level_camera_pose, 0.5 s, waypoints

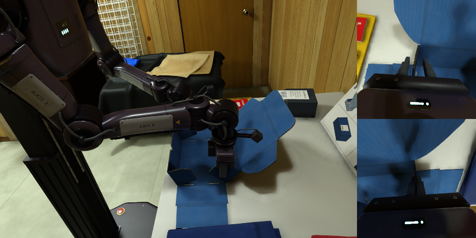R 54 553 529, -8 100 0, -8 0 -100, 2. L 78 556 763, 62 79 -5, -7 -1 -100, 35. Base. Camera 1405, -8 54 84, 99 15 0
R513638382492600500492500400002 L519639441562579495493499400035 B500500500

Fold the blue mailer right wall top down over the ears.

R511639382516599499493500400000 L502639442562578495493499400035
